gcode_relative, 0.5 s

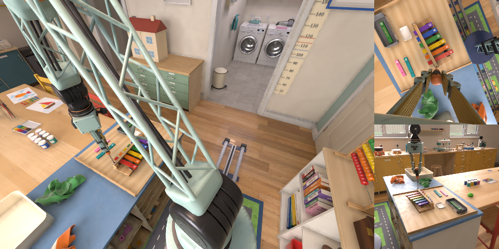R 640 -116 1009, 0 0 -100, -84 55 -1, 32. Camera 17 136 1648, 32 -65 -69, -90 -44 0

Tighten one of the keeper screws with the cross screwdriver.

G91 G1 X-1.3 Y1.6 Z-0.1 A0.1 B-0.2 C-45.0 S0.2
